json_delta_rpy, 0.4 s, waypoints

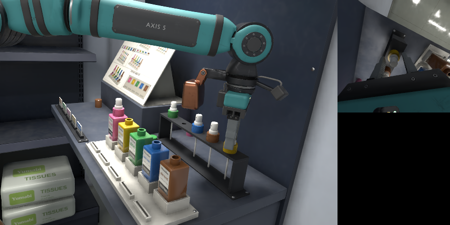R 906 -153 921, 0 0 -100, -50 -87 0, 46. Camera 650 -708 1165, 17 94 -31, 99 -15 9

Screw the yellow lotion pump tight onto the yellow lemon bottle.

{"arm": {"position": {"x": 0.0, "y": 0.0, "z": -12.0}, "rotation": {"roll": -0.2, "pitch": -0.2, "yaw": -0.1}}}
